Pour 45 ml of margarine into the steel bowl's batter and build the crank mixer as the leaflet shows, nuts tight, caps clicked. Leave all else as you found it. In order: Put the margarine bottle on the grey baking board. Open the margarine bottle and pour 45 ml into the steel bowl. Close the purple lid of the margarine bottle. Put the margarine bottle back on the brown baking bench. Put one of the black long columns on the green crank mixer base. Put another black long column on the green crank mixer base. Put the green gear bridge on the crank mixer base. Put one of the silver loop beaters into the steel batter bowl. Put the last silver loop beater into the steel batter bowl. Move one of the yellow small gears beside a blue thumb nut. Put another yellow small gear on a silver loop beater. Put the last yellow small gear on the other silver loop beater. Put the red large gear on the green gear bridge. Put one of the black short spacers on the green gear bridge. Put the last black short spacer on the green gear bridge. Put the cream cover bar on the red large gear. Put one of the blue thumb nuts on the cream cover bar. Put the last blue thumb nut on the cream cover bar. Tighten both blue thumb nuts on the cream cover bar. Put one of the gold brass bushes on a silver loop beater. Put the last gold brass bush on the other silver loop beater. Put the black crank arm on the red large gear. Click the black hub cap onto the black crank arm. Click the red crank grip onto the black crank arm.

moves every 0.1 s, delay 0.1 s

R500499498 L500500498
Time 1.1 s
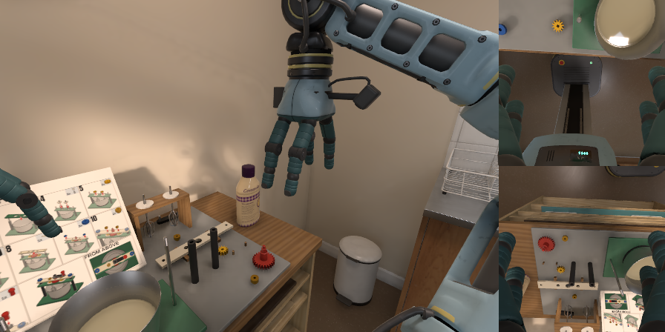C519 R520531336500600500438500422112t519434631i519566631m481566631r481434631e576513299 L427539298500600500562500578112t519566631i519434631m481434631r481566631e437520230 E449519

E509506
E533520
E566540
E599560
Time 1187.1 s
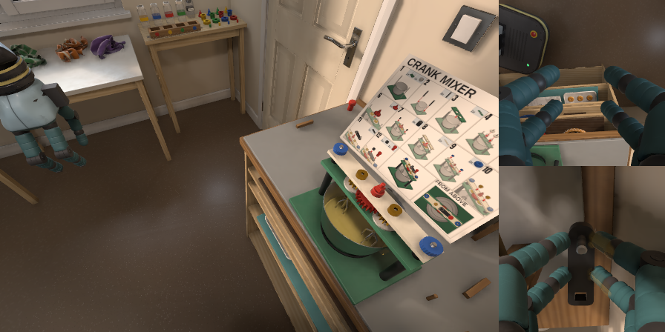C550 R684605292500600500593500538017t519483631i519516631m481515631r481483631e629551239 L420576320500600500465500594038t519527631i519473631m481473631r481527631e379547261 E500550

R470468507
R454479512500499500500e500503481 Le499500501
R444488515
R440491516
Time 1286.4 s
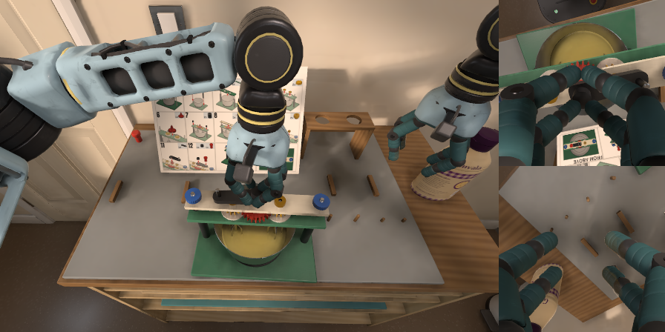C550 R573580321500600501424499565040t519472631i519528632m481528631r481472631e619547263 L501582304496599486404500527000t519506632i519492631m481493631r481510631e428541302 E500550

Lr500495500
Lt500497499i500505498m500503499r500498499
Lt500495498i500507497m500505498r500496498
hold
Lm500505498
hold
L499501499
L499503499
L499505499t500496498i500506497
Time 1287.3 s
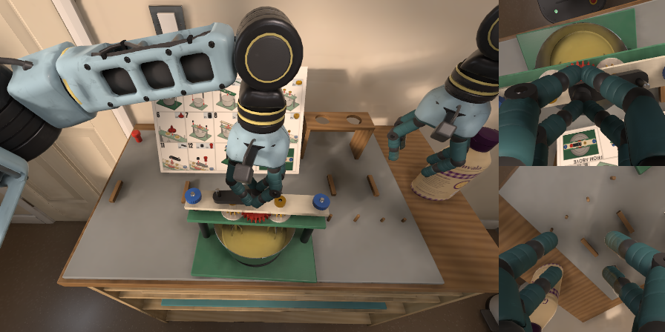C550 R573580321500600501424499565040t519472631i519528632m481528631r481472631e619547263 L501583304496599486404500527000t519505632i519493632m481495631r481508631e428541302 E500550

L499507498
L499508498t500497498
L499509499t500496498m500505498r500495498
L498511499
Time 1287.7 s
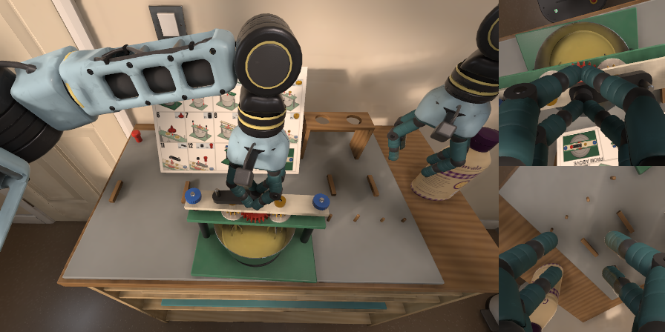C550 R573580321500600501424499565040t519472631i519528632m481528631r481472631e618547263 L501584304496599487404500527000t519506631i519493632m481495631r481508631e428542302 E500550

L498512499
L498512499
Lt500496498i500505497
hold
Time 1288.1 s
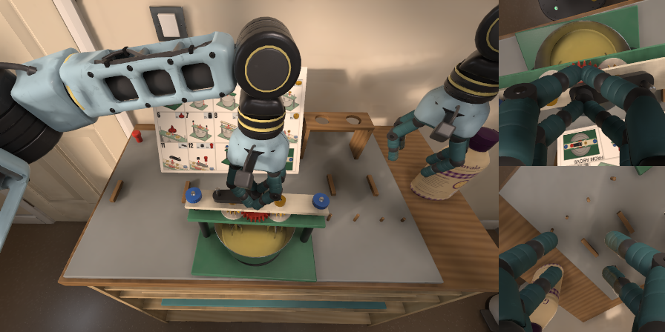C550 R573580322500600501424499565040t519472631i519528632m481528631r481472631e618547264 L501585305497599488404500527000t519505631i519493631m481495630r481509630e427542303 E500550

Lt500497498
hold
Li500505498
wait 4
Lt500498499i500504498
hold
L498507499
L498504499
L498500499
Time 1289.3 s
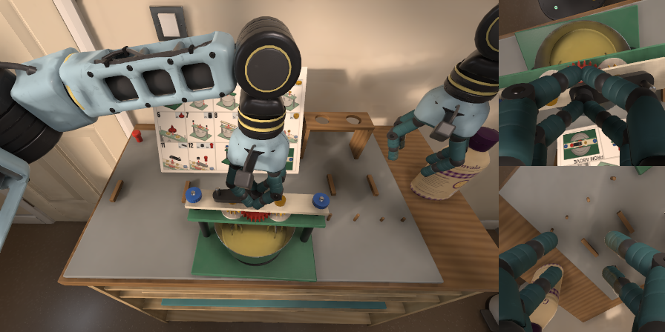C550 R574580322500600501424499565040t519472631i519528632m481528631r481472631e618547264 L501585305496599488404500527000t519506631i519493631m481495631r481508630e428542303 E500550

L498496499
L498492499
L498488498t500499499
L499486498
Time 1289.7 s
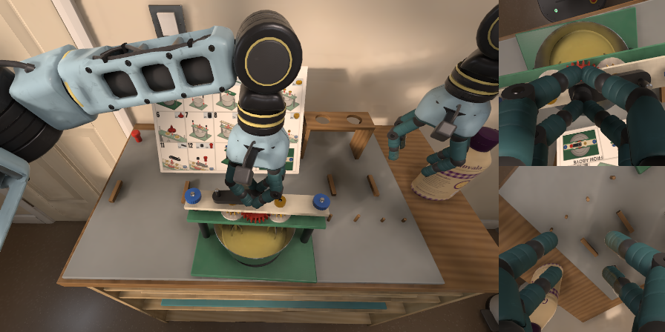C550 R573580321500600500424499565040t519472631i519528632m481528631r481472631e618547263 L500582304496599486404500527000t519506631i519493631m481495631r481508631e428541302 E500550

L499487498
L499491499t500498499
L499496499
hold
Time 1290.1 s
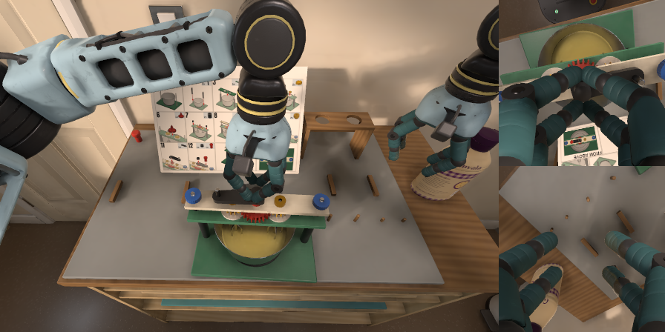C550 R573580321500600501424499565040t519472631i519528632m481528631r481472631e619547263 L501579304496599486404500527000t519506630i519493630m481495631r481508631e428540302 E500550

Lr500496498
hold
hold
hold
hold
hold
hold
hold
hold
hold
Lm500504497
Lr500496498
Lm500504498
hold
hold
Lm500504498
hold
hold
Lr500497498
hold
hold
Lr500497499
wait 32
Lr500496499
hold
hold
hold
hold
hold
hold
hold
hold
hold
hold
hold
hold
hold
hold
hold
Lr500497498
hold
Lm500503498
Lm500503499r500497499
hold
Lm500503499
hold
hold
hold
hold
hold
hold
hold
hold
hold
hold
hold
hold
Lr500496499
hold
hold
hold
hold
hold
hold
hold
hold
hold
hold
hold
hold
hold
hold
hold
hold
hold
hold
hold
hold
hold
hold
hold
hold
hold
hold
hold
hold
hold
hold
hold
Lr500497498
hold
hold
Lr500497499
hold
hold
hold
hold
hold
hold
hold
hold
hold
hold
hold
hold
L488503508502500499500t500499499i500502499r500497499
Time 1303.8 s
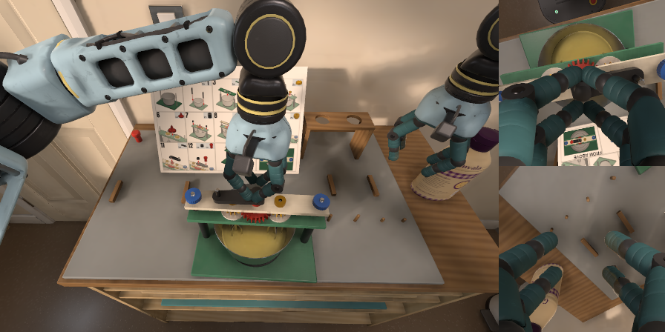C550 R573580321500600501424499565040t519472631i519528632m481528631r481472631e619547263 L501579304496599486404500527000t519506630i519493630m481495630r481508630e428540302 E500550

L477505517504499499500t500507501i500494501m500494501r500505501e478502496
L465508527507498498500t500520501i500480501m500480501r500517501e468503493
L458508533508497498500t500526501i500473501m500473501r500524501e462505490
L454507536510497498500t500520500i500478500e460505487
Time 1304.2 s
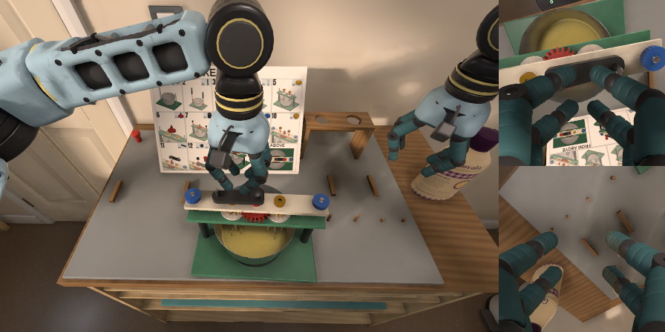C550 R573580321499600501424499565040t519472631i519528632m481528631r481472631e618547263 L490581313499600493403501525030t519524632i519478632m481480632r481521631e418541300 E500550

L453504537511497498500i500488499m500487499
L453502537512497498500t500503499
L452500538512496498500i500499500
L452500538512496498500t500499500
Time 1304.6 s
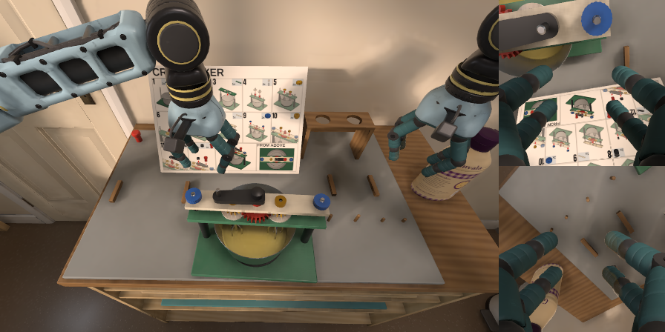C550 R574580321499600501424499565040t519472631i519528632m481528631r481472631e619547263 L474583327502600506402501521051t519534631i519467631m481467631r481533631e404543294 E500550

L452499538513496499500
L453500538513496499500i500501500
L453499538513496499500m500501500r500499500e476503481
L453499538513496499500t500499500e479503482
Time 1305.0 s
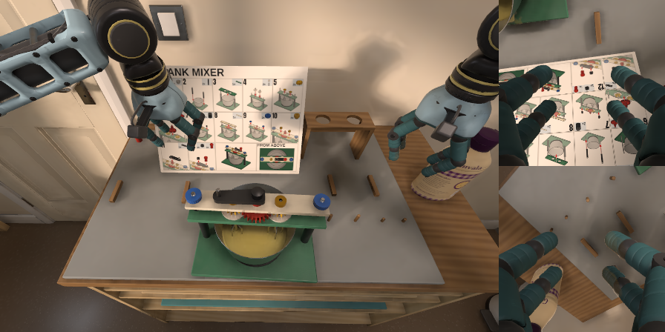C550 R574580321500600501424499565040t519472631i519528632m481528631r481472631e619547263 L458583342504598521401500517050t519533631i519467631m481467631r481533631e394545287 E500550

L453499538513496499500i500501500e481505483
L453500538513496499500e484507485
L453499538513496499500e487505487
L453500538513496499500e488506487
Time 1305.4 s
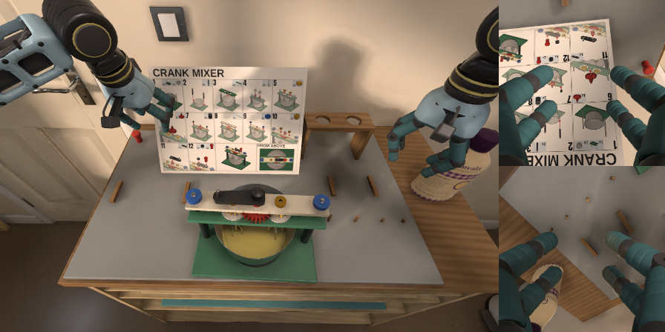C550 R573581321500600501424499565040t519472631i519528632m481528631r481472631e619547263 L439583358504593537401500511048t519532631i519468631m481468631r481532631e388547281 E500550

L453500538513496499500e491506490
L454505538513496499500e493507492
L455511537513496499500
L458521534512496499500
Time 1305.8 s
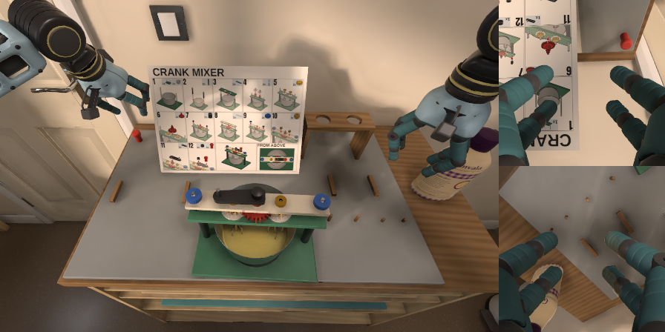C550 R574580321500600501424499565040t519472631i519528632m481528631r481472631e619547263 L423586372503586550400500507048t519532631i519468631m481468631r481532631e385549278 E500550

L461530531511497500500
L467540527509497500500
L471546524507498500500
L475550521506498500500
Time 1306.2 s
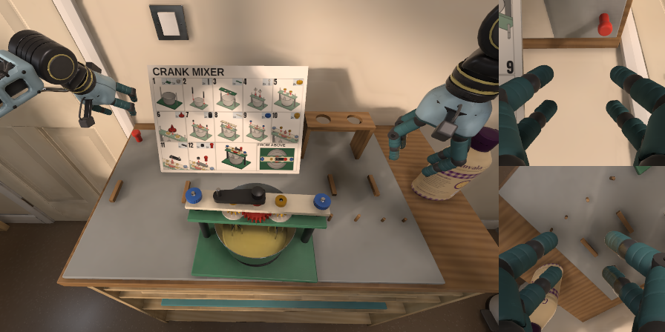C550 R574580321500600501424499565040t519472631i519528632m481528631r481472631e619547263 L411600382502581558400500504048t519532631i519468631m481468631r481532631e385555277 E500550

L477552520506498500500
L482552521
L486549522504499500500e518518517
L492541522
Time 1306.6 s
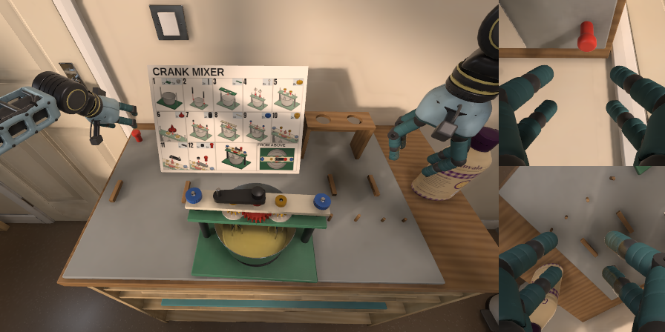C550 R573580321500600501424499565040t519472631i519528632m481528631r481472631e619547263 L404618390501578562400500502048t519532631i519468631m481468631r481532631e388562281 E500550

L497530519
L501518512
hold
hold
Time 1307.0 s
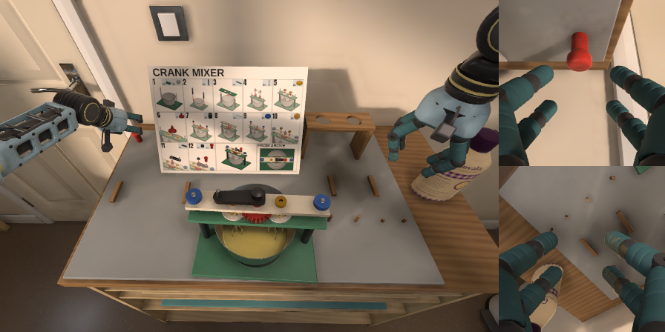C550 R572577321500600501424499564040t519472631i519528632m481528631r481472631e618544263 L402621394501578563400500502048t519532631i519468631m481468631r481532631e392562285 E500550

L501499499
hold
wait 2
L501499499
L501498499
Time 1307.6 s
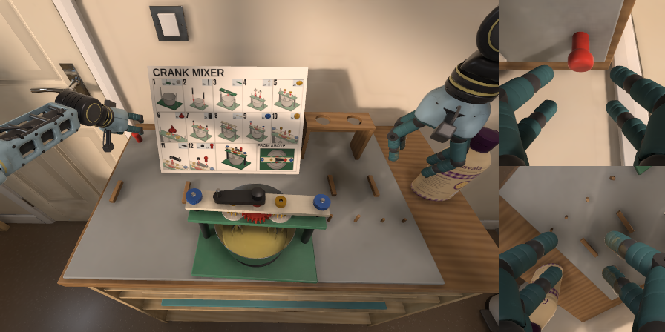C550 R574580321500600501424499565040t519472631i519528632m481528631r481472631e619547263 L404625395501578563400500502048t519532631i519468631m481468631r481532631e394566285 E500550

hold
L501499499
hold
hold
L500499499
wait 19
L501506504
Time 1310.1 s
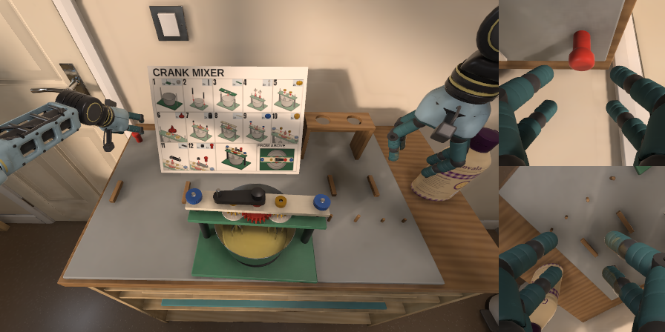C550 R574580321500600501424499565040t519472631i519528632m481528631r481472631e619547263 L404625395501578563400500502048t519532631i519468631m481468631r481532631e394566285 E500550

L501513510500499500500
L501517513
L501515512
L501510507
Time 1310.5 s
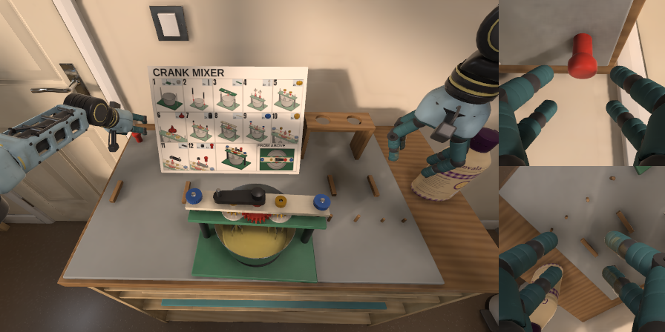C550 R574580322500600501424499565040t519472631i519528632m481528631r481472631e619547263 L404630400501578563400500501048t519532631i519468631m481468631r481532631e401569290 E500550

L500504502
hold
hold
hold
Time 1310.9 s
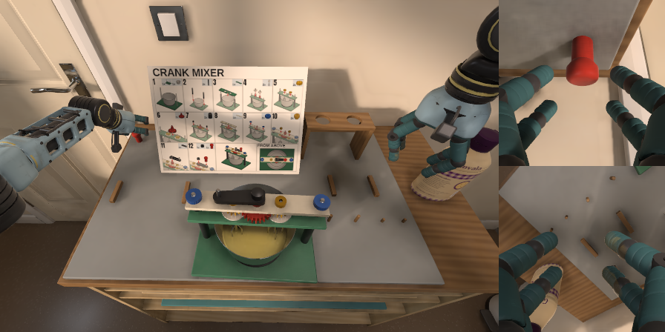C550 R573580321500600501424499565040t519472631i519528632m481528631r481472631e619547263 L404631400501578563400500501048t519532631i519468631m481468631r481532631e403569291 E500550

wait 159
Lt500498500i500503500m500502500r500497500
Lt500488500i500512500m500512500r500487500
Lt500488500i500512500
Lt500488500i500513500m500512500r500487500
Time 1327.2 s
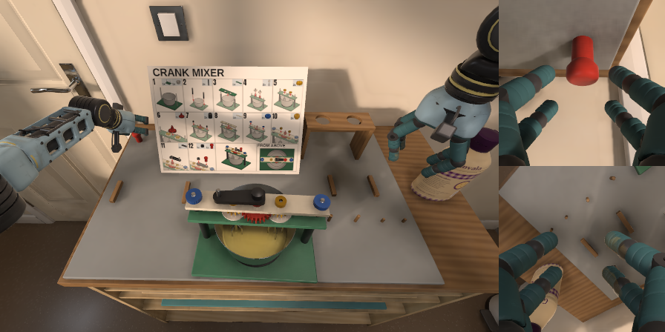C550 R574580321500600501424499565040t519472631i519528632m481528631r481472631e619547263 L404631400501578563400500501031t519523631i519476631m481476631r481523632e403569291 E500550

Lt500497499i500505498m500504499r500494498
Lt500492497i500513495m500512496r500487495
Lt500486494i500521491m500519492r500480491
Lt500484494i500524490m500521491r500479491
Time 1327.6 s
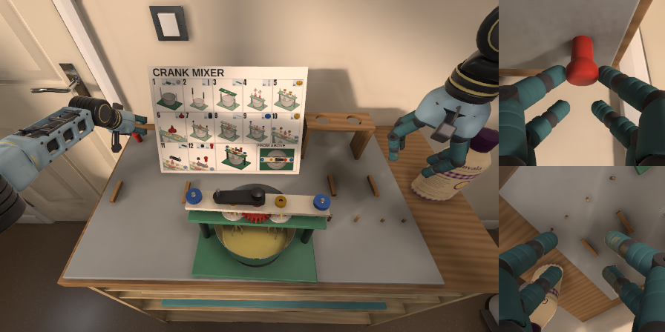C550 R574580321500600501424499565040t519472631i519528632m481528631r481472631e619547263 L404631400501578563400500501021t519519630i519481630m481488628r481509627e403569291 E500550

Lt500484494
L500490493m500510496r500491496
L500479485
L503466477500501500500i500524490
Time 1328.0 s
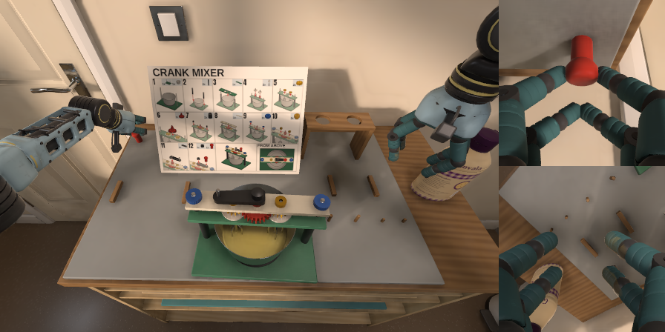C550 R574580321500600500424499565040t519472631i519528632m481528631r481472631e619547263 L404628399500578563400500501020t519518630i519481630m481493627r481505626e399568289 E500550

L507456472500503500500
L513450470500505499500e470477477
L518448472500507499500
L523450472500510500500
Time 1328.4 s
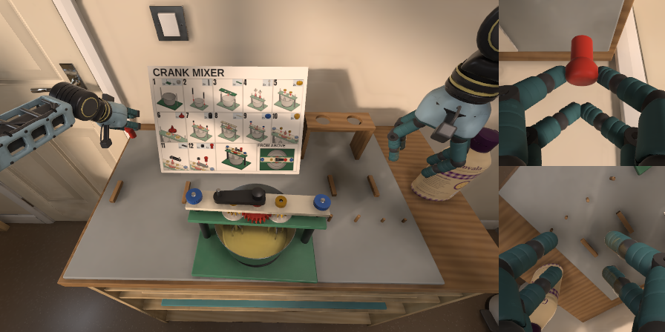C550 R574580321500600501424499565040t519472631i519528632m481528631r481472631e619547263 L407614390503577563400500505020t519518630i519481630m481493627r481505626e388560280 E500550

L527453471499512500500
L531457467499514500500
L534462464500516499500
L536471461500518500500
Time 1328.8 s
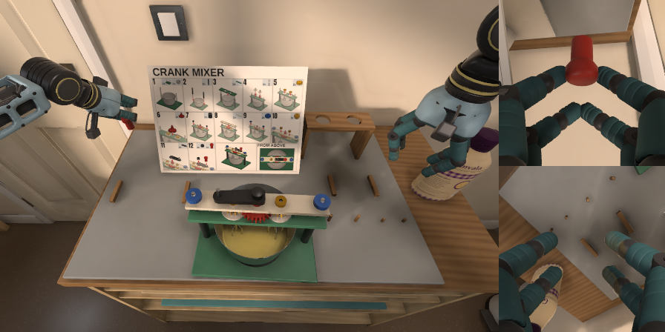C550 R574580321500600500424499565040t519472631i519528632m481528631r481472631e619547263 L417598380512578562402500519020t519518630i519481630m481493627r481505626e382555273 E500550

L538477459500520500500
L540483457499521500500
L541486456499522499500
L542488456499522499500
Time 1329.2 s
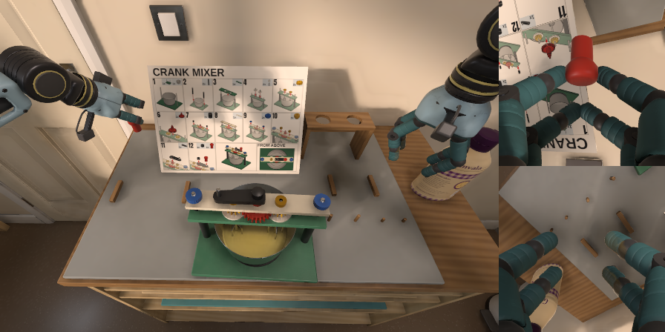C550 R574580321500600500424499565040t519472631i519528632m481528631r481472631e619547263 L433589364528577557410499544020t519518630i519481630m481493627r481505626e378554267 E500550

L542488456499522499500
L542487456499522500500e496495494
L542487456499522500500e498495497
L542487456500522500500e500496498
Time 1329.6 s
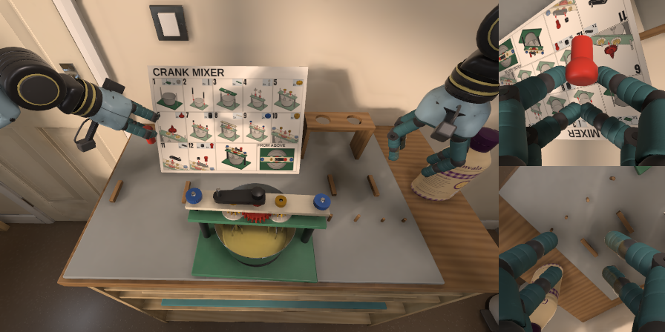C550 R574580321500600500424499565040t519472631i519528632m481528631r481472631e619547263 L446586350540578549423500564020t519518630i519481630m481493627r481505626e376552263 E500550

L542488456500522499500e501498501
L542488456500522499500e503497504
L542487457499522499500e504496508
L541486457499522500500
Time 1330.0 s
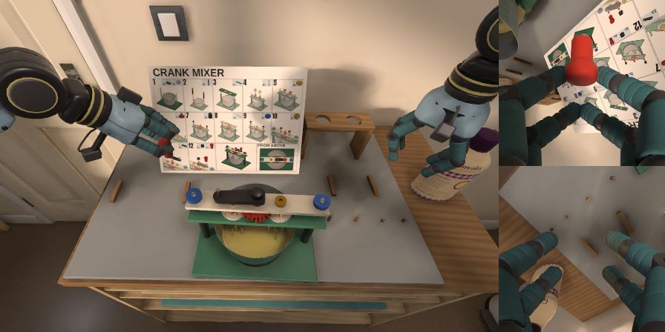C550 R573580321500600500424499565040t519472631i519528632m481528631r481472631e619547263 L461582334551577537442499581020t519518630i519481630m481493627r481505626e377551264 E500550

L541485457499521500500
L541483458500519500500
L539480459500518499500
L534481464500515499500
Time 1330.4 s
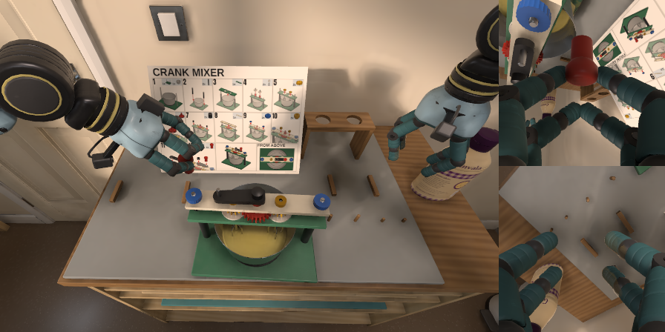C550 R574580321500600501424499565040t519472631i519528632m481528631r481472631e619547263 L477575318559578522465500594020t519518630i519481630m481493627r481505626e379550270 E500550

L527483471500511499500
L518489480499507500500
hold
hold
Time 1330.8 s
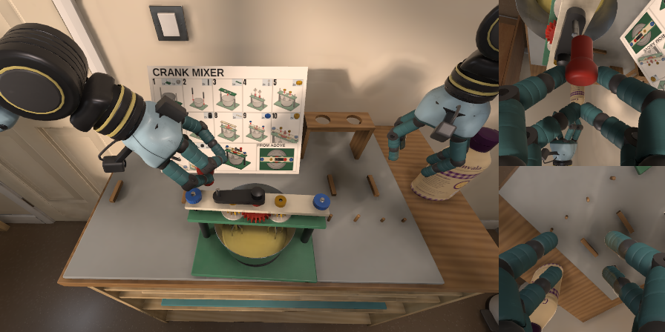C550 R574580321500600501424499565040t519472631i519528632m481528631r481472631e619547263 L485571310561578516475500597020t519518630i519481630m481493627r481505626e382548274 E500550

L500499499500501499500
hold
hold
hold
